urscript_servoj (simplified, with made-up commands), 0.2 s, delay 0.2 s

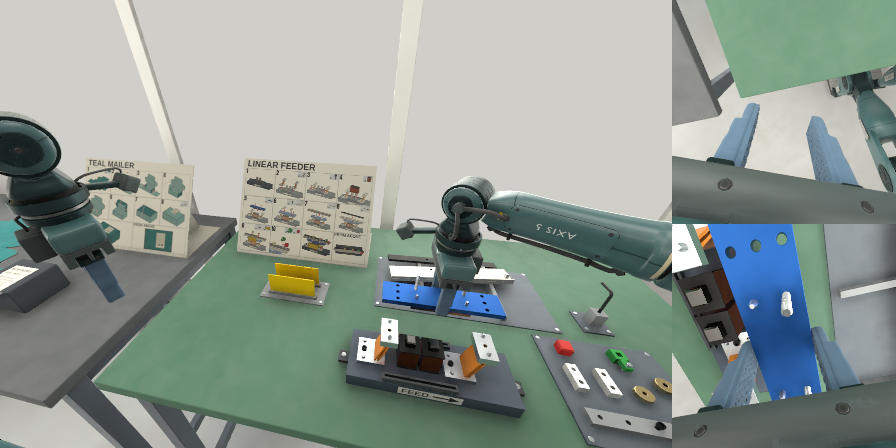R joints 92 28 -91 87 -89 90 -31, 503 -110 132, 0 0 -100, 100 1 0, 50. L joints 122 89 -101 118 100 -108 4, 329 413 233, 1 0 -100, -43 -90 -1, 45. Torso joints 380. Base. Head 11 31. Camera 118 17 511, 84 17 -52, 20 -98 0
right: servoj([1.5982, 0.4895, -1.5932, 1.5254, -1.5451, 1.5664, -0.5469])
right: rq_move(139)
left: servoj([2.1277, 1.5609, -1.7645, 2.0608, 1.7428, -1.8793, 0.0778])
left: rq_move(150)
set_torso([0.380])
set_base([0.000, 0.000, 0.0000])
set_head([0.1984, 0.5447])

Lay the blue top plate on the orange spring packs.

right: servoj([1.6134, 0.5064, -1.5824, 1.5797, -1.5328, 1.5827, -0.5090])
right: rq_move(165)
left: servoj([2.1283, 1.5636, -1.7641, 2.0631, 1.7424, -1.8795, 0.0776])
